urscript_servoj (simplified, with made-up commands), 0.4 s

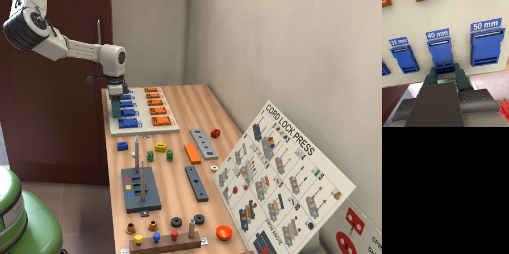R joints 125 72 -142 132 39 -69 53, 459 -246 30, 0 0 -100, -47 -88 0, 44. Torso joints 479. Base. Camera -236 -1383 681, 61 63 -47, 74 -67 6
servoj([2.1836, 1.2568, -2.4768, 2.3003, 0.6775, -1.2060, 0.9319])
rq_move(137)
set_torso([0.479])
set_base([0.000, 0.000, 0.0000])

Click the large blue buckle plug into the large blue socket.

servoj([2.1470, 1.2456, -2.4406, 2.2738, 0.7083, -1.2124, 0.9306])
rq_move(164)
set_base([0.000, 0.000, -0.0001])
